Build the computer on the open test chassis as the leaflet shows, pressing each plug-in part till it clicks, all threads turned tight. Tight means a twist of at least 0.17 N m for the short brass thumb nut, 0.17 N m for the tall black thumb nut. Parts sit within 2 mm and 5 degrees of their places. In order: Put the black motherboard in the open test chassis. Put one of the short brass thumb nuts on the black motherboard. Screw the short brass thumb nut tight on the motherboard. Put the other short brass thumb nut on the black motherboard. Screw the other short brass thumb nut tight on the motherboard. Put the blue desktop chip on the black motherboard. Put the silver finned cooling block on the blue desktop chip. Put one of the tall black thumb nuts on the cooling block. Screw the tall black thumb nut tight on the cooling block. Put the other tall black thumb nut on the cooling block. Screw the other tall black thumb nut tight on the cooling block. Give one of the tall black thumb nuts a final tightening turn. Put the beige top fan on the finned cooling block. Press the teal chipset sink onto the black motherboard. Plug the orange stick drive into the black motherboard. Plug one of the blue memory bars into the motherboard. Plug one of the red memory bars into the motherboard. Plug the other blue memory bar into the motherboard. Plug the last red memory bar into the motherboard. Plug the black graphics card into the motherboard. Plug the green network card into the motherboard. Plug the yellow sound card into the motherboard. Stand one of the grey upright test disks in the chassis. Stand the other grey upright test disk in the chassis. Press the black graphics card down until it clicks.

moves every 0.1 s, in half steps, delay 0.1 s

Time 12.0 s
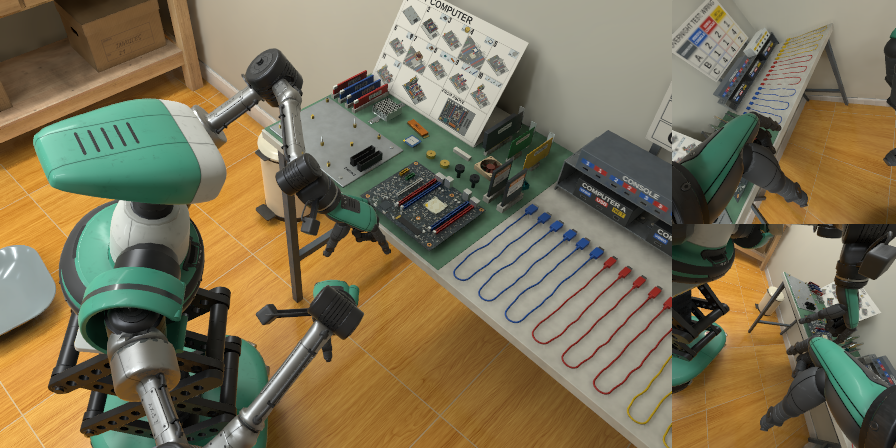C547 R491726406500600500496500600072t515488623i515606624m506544575r490540568l479539560e439720338 L505726449500600500400500496072t515512623i515395624m506456574r490459566l479461560e463682532

Rr500500498 B508500513
Rr500500498 B514500522
Rr500501499 B519499529
B524499537
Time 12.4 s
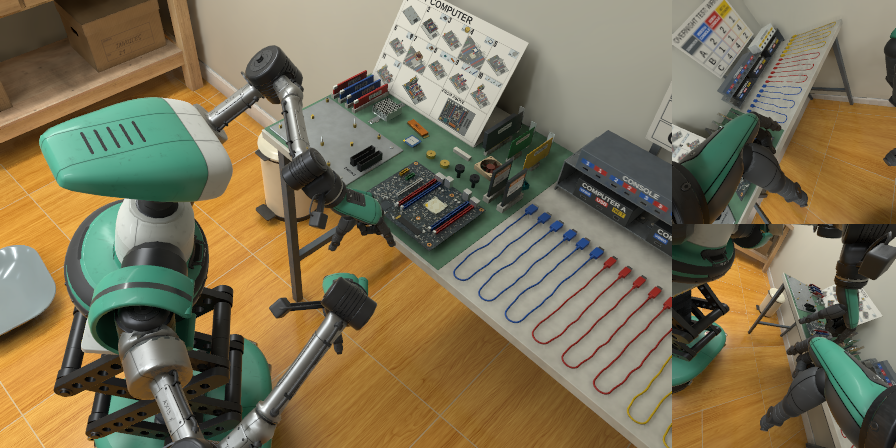C547 R498725412500600500491500600072t515488623i515606624m506544574r490540567l478539560e451720341 L510726456500600500400500491072t515512623i515395624m506456574r490459566l479461560e464682537

B528500545
B532500551
B535500556
B538500560
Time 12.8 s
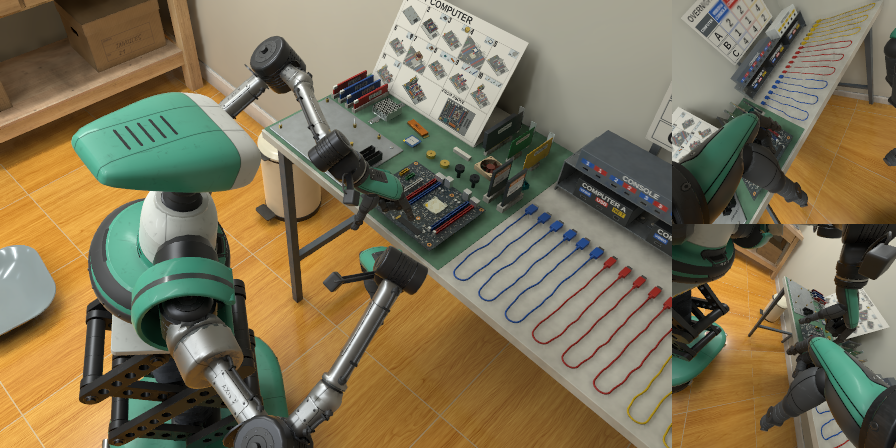C547 R519726432500600500475500597072t515488623i515606624m506544574r490540567l478539560e480720352 L524726477500600500403500475072t515512623i515395624m506456574r490459566l479461560e465682547

B540501563
B541501565
B541501565
B540500564
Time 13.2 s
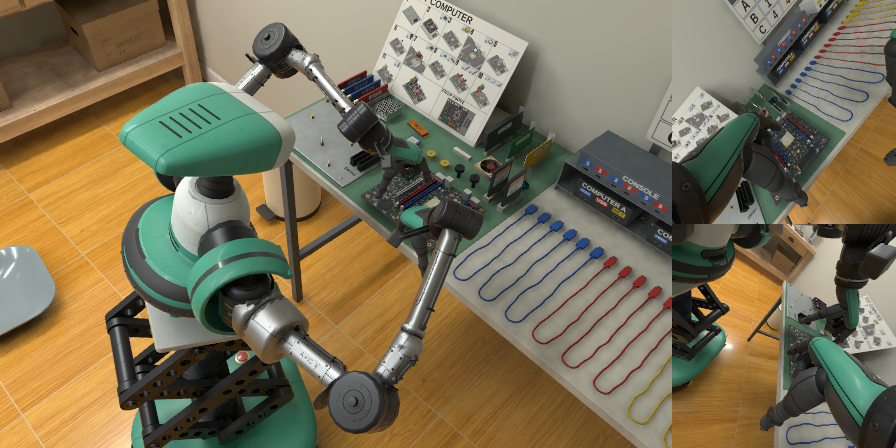C547 R539726459500600500457500590072t515488623i515606624m506544574r490540567l478539560e514720373 L535726504500600500409500457072t515512623i515395624m506456574r490459566l479461560e464682562

B539500562
B537500558
B534500553
B530500548
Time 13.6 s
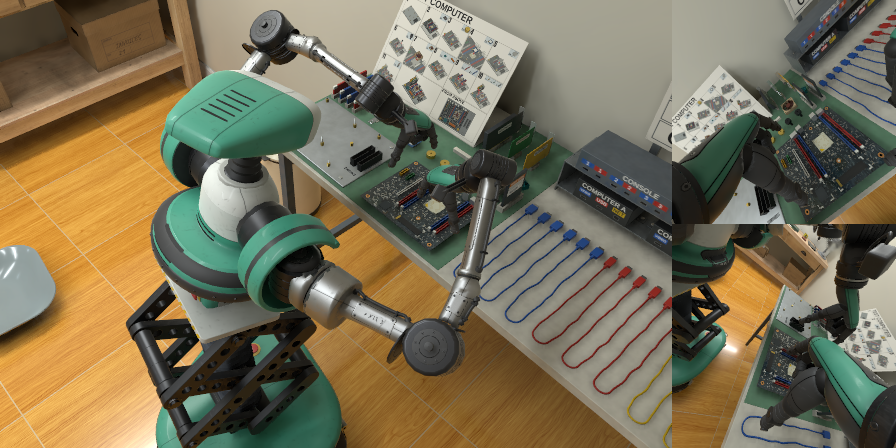C547 R550726482500600500445500583072t515488623i515606624m506544574r490540567l478539560e542720397 L540726526500600500417500445072t515512623i515395624m506456574r490459566l479461560e461682575

B526500542
B522500534
B516500526
B511500517
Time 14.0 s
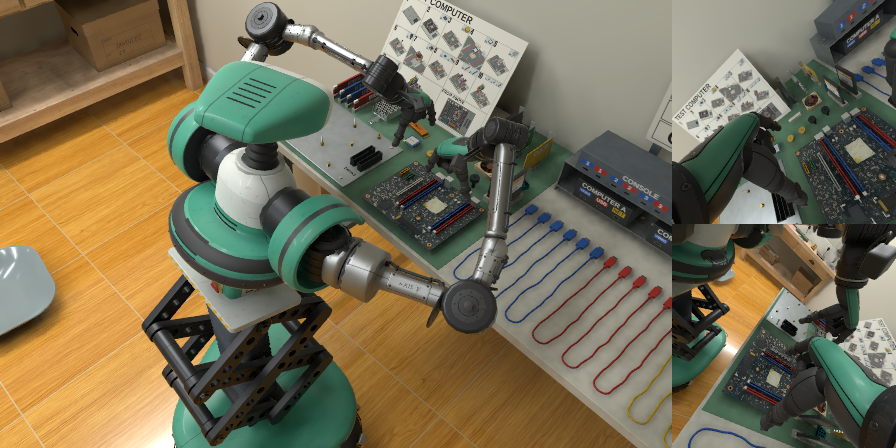C547 R556726501500600500436500577072t515488623i515606624m506544574r490540567l478539560e557720414 L542726543500600500423500436072t515512623i515395624m506456574r490459566l479461560e457682583

B505499508
hold
hold
hold
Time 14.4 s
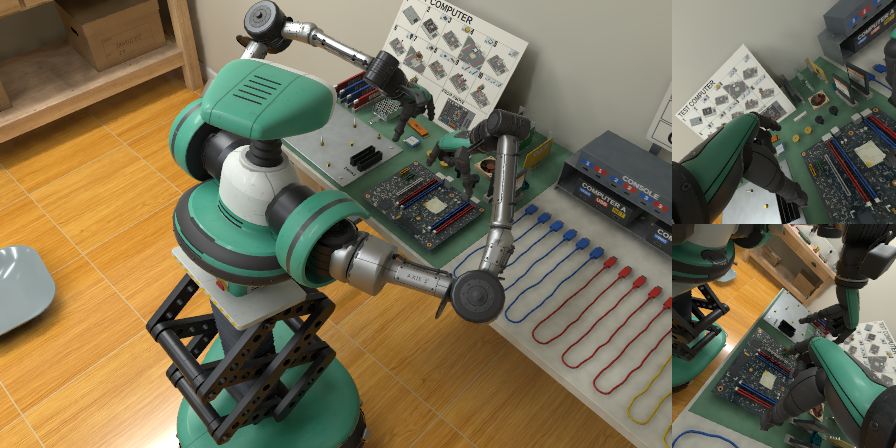C547 R557725501500600500435500576072t515488623i515606624m506544574r490540567l478539560e559720416 L541725543500600500424500435072t515512623i515395624m506456574r490459566l479461560e457682583

hold
hold
hold
hold
